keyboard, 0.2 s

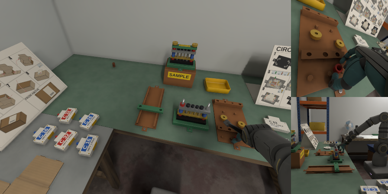R 392 539 310, -10 98 16, 86 0 52, 19, tips 14 18 90, 14 61 91, 6 37 62. Base. Camera 1345, 0 69 73, 100 0 0

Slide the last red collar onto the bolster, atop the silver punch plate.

> x3 thumb 0 4 0 index 0 -3 0
